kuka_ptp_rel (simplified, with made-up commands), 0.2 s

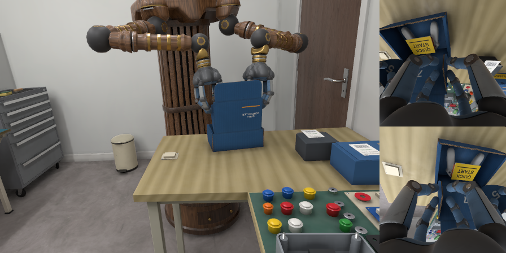R joints 54 84 -102 126 65 -78 41, 603 -185 184, 25 4 -97, 80 56 22, 33, tips 0 -26 179, 27 0 179, 0 26 179, -26 0 178. L joints 33 72 -89 107 67 -83 -1, 668 -1 183, 16 -19 -97, -26 94 -23, 33, tips 0 26 179, 27 0 179, 0 -27 179, -26 0 179. Torso joints 387. Base. Camera 1510 -674 440, -88 36 -31, 40 91 -8

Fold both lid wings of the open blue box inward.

R: PTP_REL {A1 1.75, A2 0.94, A3 -0.87, A4 0.72, A5 -0.10, A6 1.48, A7 -5.83}
R: GRIP(33.2)
R: SET_ring({ring_x 0.3, ring_y 1.1, ring_z -0.2})
L: PTP_REL {A1 1.22, A2 1.14, A3 -1.02, A4 -0.31, A5 0.89, A6 1.46, A7 -5.96}
L: GRIP(33.2)
SET_torso({t1 1.3})
